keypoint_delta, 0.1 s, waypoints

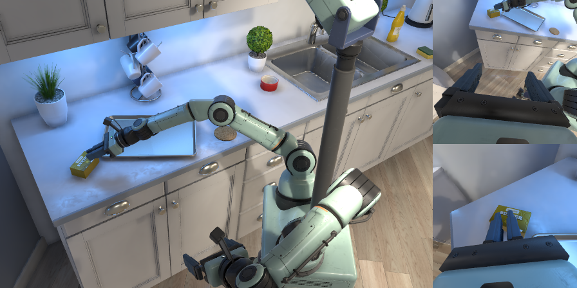R -425 992 1051, -88 45 -17, -18 0 98, 14. L 12 799 520, -41 58 70, 87 3 49, 94. Camera 1070, 3 66 75, 100 -4 0

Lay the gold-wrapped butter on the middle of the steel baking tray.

R467511518484489564498488538 L500500500
